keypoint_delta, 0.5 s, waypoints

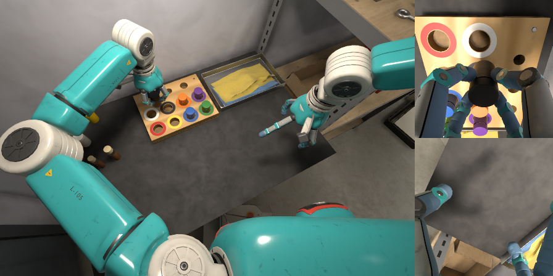R 253 470 242, 0 100 1, -28 -1 96, 92, tips 0 -53 123, 96 0 108, 0 52 123, -96 0 109. L -151 530 379, 1 100 1, -95 0 31, 27, tips 0 20 123, 20 0 123, 0 -21 123, -20 0 123. Base. Camera 642, 3 91 40, 100 -4 0

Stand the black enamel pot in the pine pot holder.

R500501500502500495499500504t500500500i500500500m500500500r499500499 L527523508517500495488500503t500494498i491500497m500509497r508500497 B500500500
